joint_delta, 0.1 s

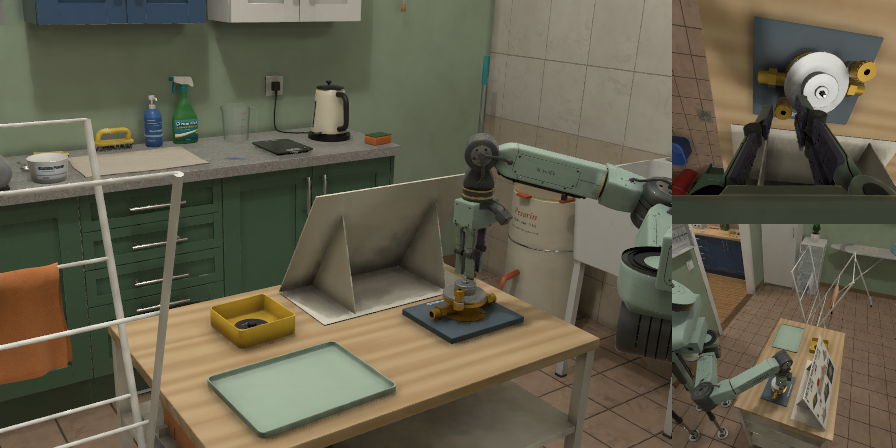R joints 85 104 -75 103 -73 101 -140, 630 -243 104, 0 0 -100, 31 95 0, 28. Torso joints 618. Base. Camera 95 1178 681, 50 -81 -31, -85 -53 3

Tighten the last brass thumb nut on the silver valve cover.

R500500500500500500500489 B500500500
